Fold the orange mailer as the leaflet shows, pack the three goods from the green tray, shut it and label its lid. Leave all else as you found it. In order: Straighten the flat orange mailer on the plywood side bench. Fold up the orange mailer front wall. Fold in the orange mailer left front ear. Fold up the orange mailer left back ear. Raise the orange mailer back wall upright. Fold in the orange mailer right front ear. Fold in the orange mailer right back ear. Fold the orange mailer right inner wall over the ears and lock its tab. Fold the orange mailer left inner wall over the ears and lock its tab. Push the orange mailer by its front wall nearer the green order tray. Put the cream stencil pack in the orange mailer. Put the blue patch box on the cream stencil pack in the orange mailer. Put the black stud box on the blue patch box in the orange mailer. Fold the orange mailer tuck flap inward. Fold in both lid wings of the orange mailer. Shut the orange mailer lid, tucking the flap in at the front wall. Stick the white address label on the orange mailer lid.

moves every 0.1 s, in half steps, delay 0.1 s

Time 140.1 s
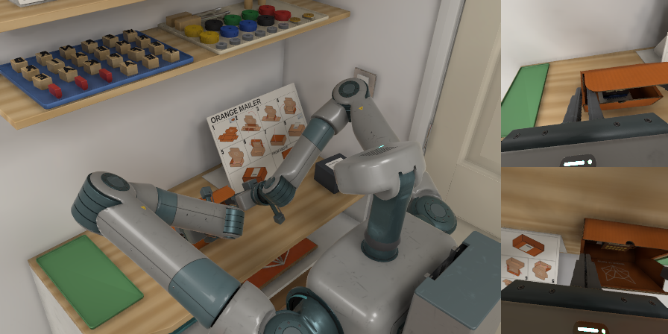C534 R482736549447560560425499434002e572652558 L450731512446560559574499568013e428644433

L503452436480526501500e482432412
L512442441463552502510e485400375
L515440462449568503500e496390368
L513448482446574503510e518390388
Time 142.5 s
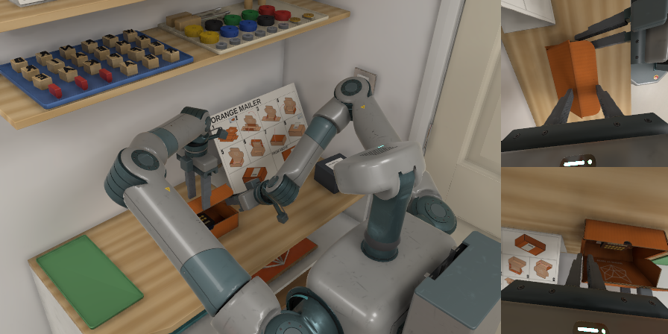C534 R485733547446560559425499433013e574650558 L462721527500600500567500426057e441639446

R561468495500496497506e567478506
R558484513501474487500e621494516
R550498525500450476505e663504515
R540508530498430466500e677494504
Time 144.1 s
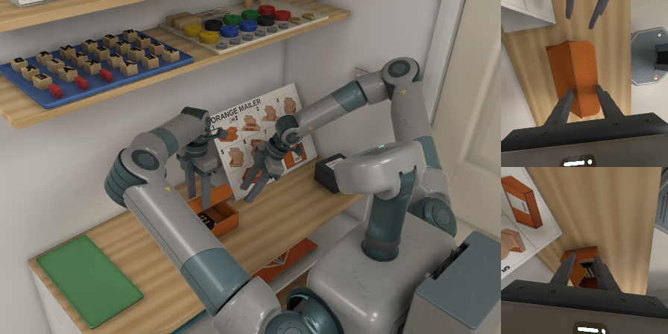C534 R496734553455590498528511405047e602637556 L462721528500600500567500426056e441639446

R449530503497434470500
R436534497497444476500
R446528492499464486500
R466516494
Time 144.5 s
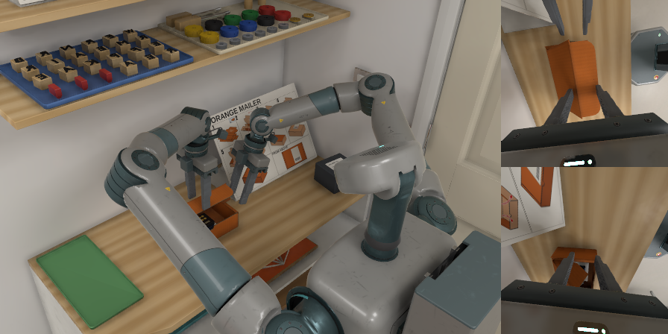C534 R488739555475595483561502421050e586649560 L462721528500600500567500426057e441639446

R487506497
hold
hold
hold
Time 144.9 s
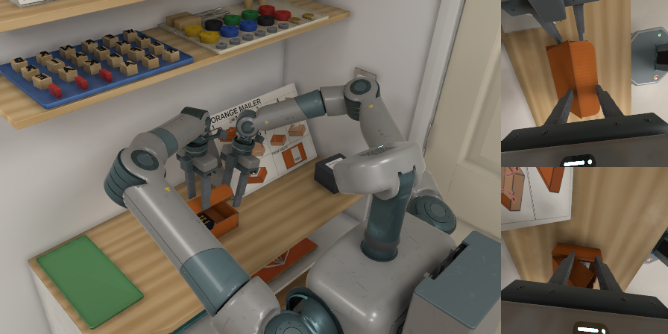C534 R484741554479596481567500426050e579652560 L462721528500600500567500426056e441639446

hold
hold
L497500497
hold
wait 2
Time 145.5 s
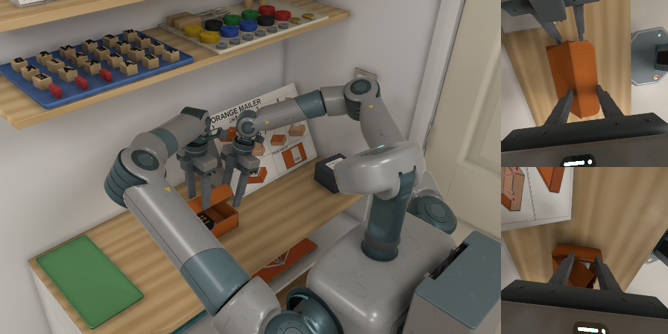C534 R484741554479596481567500426050e579652560 L462721528500600500567500426057e441639446

hold
R497506500500502500500
R494516500500504500500 L498500499500500500503
R494528500 L492506503500502500500
R496534499 L485514508500504500495
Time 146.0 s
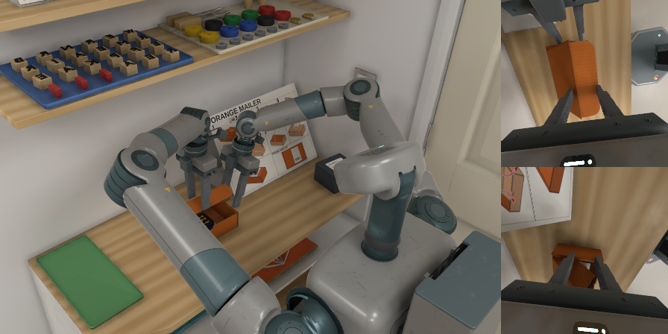C534 R484742554479596482567500425050e579652560 L462721528500600500567500426056e441640446

R498526499500502500500 L484520510
L485524511502504501496
L485524514502502501500
R501526498 L484522515502500501493
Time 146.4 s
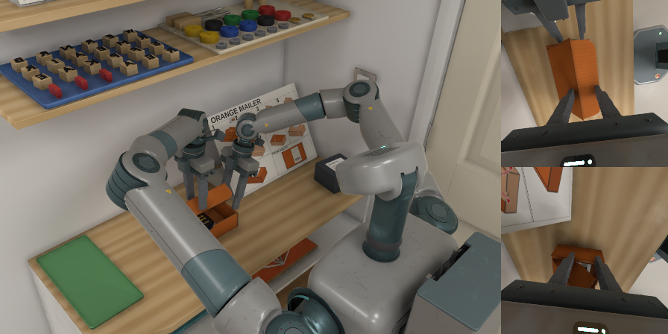C534 R483744555478596481566500425051e579654560 L460723529500600500566500425051e441642447

L484518515
L484514515
L487510512
R501526498 L491506508
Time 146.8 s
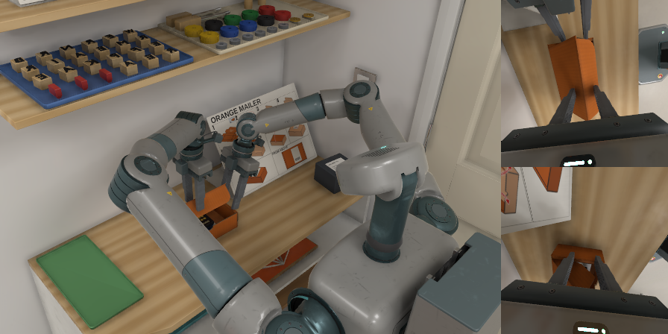C534 R483744555477595481565500424050e579654560 L458726531500600500566500425045e441645449

hold
hold
hold
L497510500505502504500
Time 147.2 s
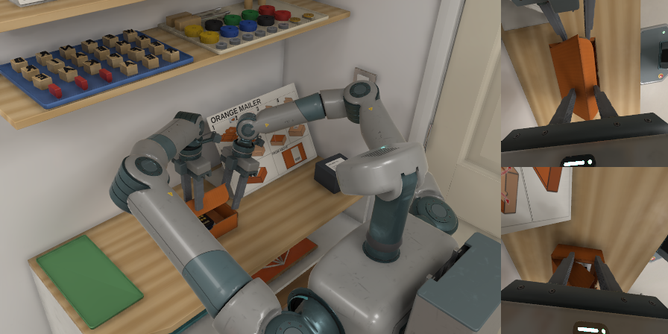C534 R483744554477595481565500424050e579654560 L458726532500600500566500425045e441646450

L498518499509502508500e495490490
L500526494517502515500e489480479
L502528491523500520500e488470474
L505528488526500522500e490468472
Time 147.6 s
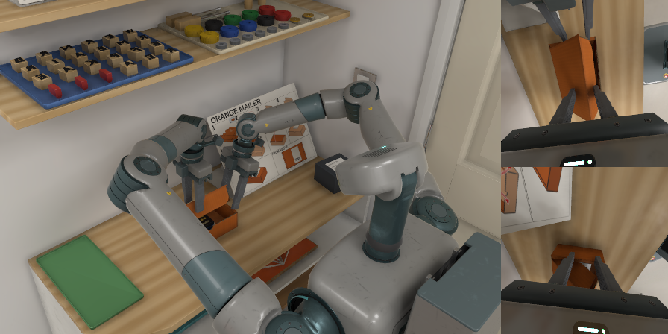C534 R483744554477595481565500424050e579654560 L458728532497600503565505424045e440645448

L505528488524500521500e494468476
L505526491524500518500
L504524493522500517497
L502522494520500517496
